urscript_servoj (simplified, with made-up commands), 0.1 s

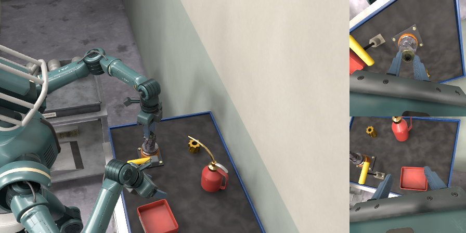R joints 71 70 -39 122 -95 88 25, 453 -277 207, 56 23 -80, 39 -92 0, 75. L joints 105 13 -89 74 -77 98 -157, 499 22 150, -1 0 -100, 65 76 0, 28. Torso joints 421. Base. Camera 262 -1141 1366, 20 69 -69, 97 -25 3
right: servoj([1.2368, 1.2186, -0.6761, 2.1262, -1.6526, 1.5398, 0.4387])
right: rq_move(81)
left: servoj([1.8296, 0.2184, -1.5604, 1.2978, -1.3395, 1.7056, -2.7482])
left: rq_move(190)
set_torso([0.421])
set_base([0.000, 0.000, 0.0000])

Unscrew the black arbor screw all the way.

right: servoj([1.2373, 1.2179, -0.6764, 2.1261, -1.6529, 1.5407, 0.4390])
left: servoj([1.8293, 0.2162, -1.5604, 1.2938, -1.3383, 1.7081, -2.7511])
